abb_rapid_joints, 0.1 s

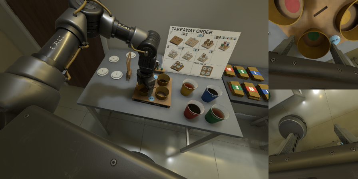R joints -1 131 -4 125 -60 30 132, 339 -505 1060, 0 0 -100, 0 -100 0, 110. L joints 102 15 -115 101 -66 7 -43, 510 129 864, 0 0 -100, -60 -80 0, 98. Torso joints 691. Base. Head 23 53. Camera 119 29 1379, 56 24 -80, 39 -92 0
T_ROB_R: MoveAbsJ [-1.3,131.2,-4.2,124.6,-59.7,29.8,131.8], vmax, fine, tool0;
T_ROB_R: g_MoveTo 110.0;
T_ROB_L: MoveAbsJ [101.8,15.4,-115.5,100.8,-66.3,7.2,-42.7], vmax, fine, tool0;
T_ROB_L: g_MoveTo 98.1;
Set_torso [690.6];
Set_base [0.0,0.0,0.0];
Set_head [22.9,52.7];

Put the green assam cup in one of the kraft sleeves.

T_ROB_L: MoveAbsJ [102.0,15.4,-115.3,101.0,-66.4,7.3,-42.5], vmax, fine, tool0;
